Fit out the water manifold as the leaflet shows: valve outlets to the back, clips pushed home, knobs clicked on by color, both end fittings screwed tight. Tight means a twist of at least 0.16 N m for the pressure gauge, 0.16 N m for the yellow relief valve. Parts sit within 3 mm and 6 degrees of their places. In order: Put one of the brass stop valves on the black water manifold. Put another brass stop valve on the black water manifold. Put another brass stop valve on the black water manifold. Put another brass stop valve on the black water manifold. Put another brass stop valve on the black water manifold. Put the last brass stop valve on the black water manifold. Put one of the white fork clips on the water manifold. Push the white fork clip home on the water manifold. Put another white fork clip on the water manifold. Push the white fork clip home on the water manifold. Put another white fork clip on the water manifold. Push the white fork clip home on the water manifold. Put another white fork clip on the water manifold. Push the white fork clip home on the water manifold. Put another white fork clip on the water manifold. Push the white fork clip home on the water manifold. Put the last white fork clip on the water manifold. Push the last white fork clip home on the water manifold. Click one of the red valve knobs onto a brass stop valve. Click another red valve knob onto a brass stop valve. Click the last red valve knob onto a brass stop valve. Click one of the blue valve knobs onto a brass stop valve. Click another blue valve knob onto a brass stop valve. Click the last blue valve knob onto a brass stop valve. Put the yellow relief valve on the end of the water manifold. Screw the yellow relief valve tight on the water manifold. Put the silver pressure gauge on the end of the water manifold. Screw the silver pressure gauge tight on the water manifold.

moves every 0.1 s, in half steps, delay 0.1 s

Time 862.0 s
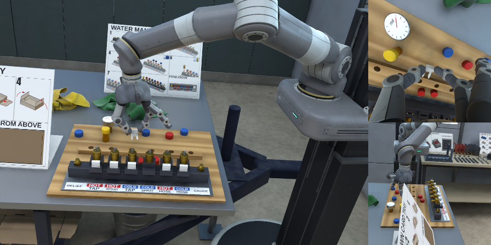C530 R473658514507600503589492544019t500478675i530611668m500520677r470610668e545550468

R519392431500408497500i500493504r500492505e567412495
R520420423500398497500i500493504r500492504e566426499
R520450423500394497500i500494503r500492504e558438505
R521476424500394497500i500495502r500493504
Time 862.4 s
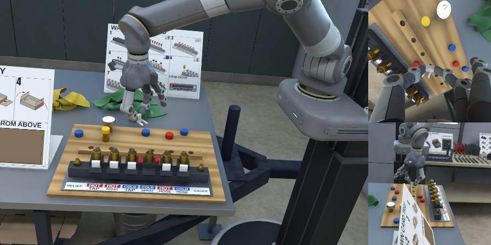C530 R477638499503600507540492591019t500478675i530602673m500520677r470600673e560531467

R520492423499396498500i500496502
R522500421499396498500i500496502
R523500423499396498500
R521498424499396498500
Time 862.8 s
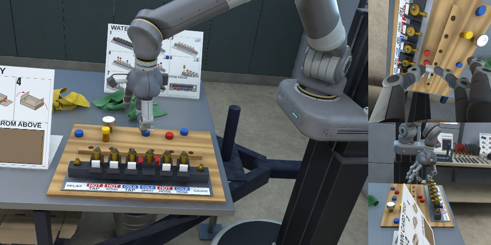C530 R481636482498600507461492592019t500478675i530597676m500520677r470595676e569521470

R520498425500396500500
R520500425500398500500
R521502424499398498500
R521512427499398498500
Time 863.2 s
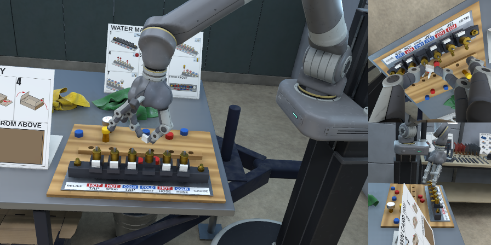C530 R486636465493600504407492535019t500478675i530596676m500520677r470595676e573515475

R518526432497404500500e492500506
R514554448497428500500e479516493
R508576465500454500500
R503570485500478500500
